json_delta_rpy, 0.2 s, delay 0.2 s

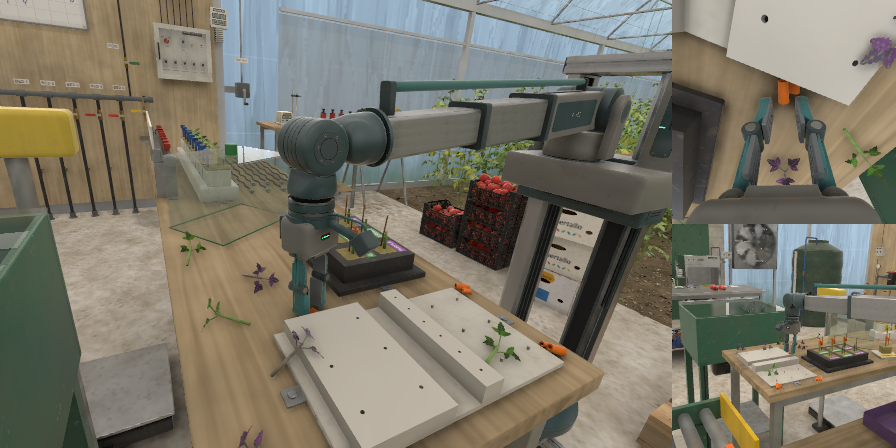R 908 144 883, -1 4 -100, 91 42 0, 24. Camera 1099 543 1174, -46 -81 -35, -88 47 7

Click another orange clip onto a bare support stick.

{}
